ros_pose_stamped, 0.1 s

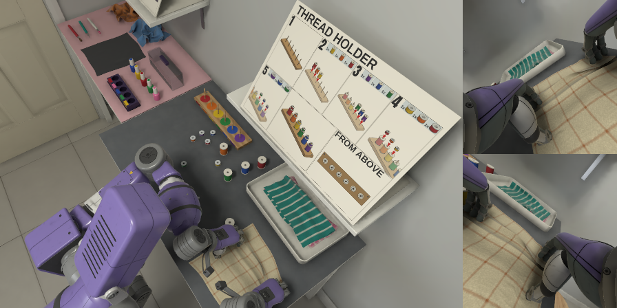R 487 -252 15, 2 0 -100, 100 -5 2, 67, tips 15 3 124, 21 86 125, 4 86 125, -13 86 122. L 488 -74 15, 2 0 -100, -100 5 -2, 57, tips 15 -11 124, 21 -83 126, 4 -83 126, -12 -83 122. Base. Camera 274 -368 1081, 34 45 -83, 79 -61 0
right_pose: {position: {x: 0.4869, y: -0.2516, z: 0.0153}, orientation: {x: 0.725, y: 0.688, z: 0.007, w: 0.008}}
right_gripper: {position: 0.0675}
right_thumb: {thumb_x: 0.0147, thumb_y: 0.0033, thumb_z: 0.1245}
right_index: {index_x: 0.0206, index_y: 0.0860, index_z: 0.1254}
right_middle: {middle_x: 0.0040, middle_y: 0.0856, middle_z: 0.1251}
right_ring: {ring_x: -0.0126, ring_y: 0.0863, ring_z: 0.1217}
left_pose: {position: {x: 0.4884, y: -0.0740, z: 0.0147}, orientation: {x: -0.688, y: 0.726, z: -0.006, w: 0.008}}
left_gripper: {position: 0.0574}
left_thumb: {thumb_x: 0.0149, thumb_y: -0.0107, thumb_z: 0.1238}
left_index: {index_x: 0.0207, index_y: -0.0831, index_z: 0.1256}
left_middle: {middle_x: 0.0039, middle_y: -0.0831, middle_z: 0.1255}
left_ring: {ring_x: -0.0124, ring_y: -0.0833, ring_z: 0.1219}
base: {forward: 0.0000, left: 0.0000, turn_left: 0.000}

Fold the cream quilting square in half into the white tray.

right_pose: {position: {x: 0.4891, y: -0.2521, z: 0.0133}, orientation: {x: 0.725, y: 0.689, z: 0.008, w: 0.010}}
right_gripper: {position: 0.0825}
right_thumb: {thumb_x: 0.0148, thumb_y: -0.0073, thumb_z: 0.1235}
right_index: {index_x: 0.0206, index_y: 0.0902, index_z: 0.1252}
right_middle: {middle_x: 0.0040, middle_y: 0.0900, middle_z: 0.1251}
right_ring: {ring_x: -0.0125, ring_y: 0.0909, ring_z: 0.1217}
left_pose: {position: {x: 0.4872, y: -0.0742, z: 0.0131}, orientation: {x: -0.688, y: 0.725, z: -0.007, w: 0.009}}
left_gripper: {position: 0.0599}
left_thumb: {thumb_x: 0.0166, thumb_y: -0.0080, thumb_z: 0.1237}
left_index: {index_x: 0.0207, index_y: -0.0834, index_z: 0.1254}
left_middle: {middle_x: 0.0039, middle_y: -0.0829, middle_z: 0.1255}
left_ring: {ring_x: -0.0124, ring_y: -0.0831, ring_z: 0.1219}
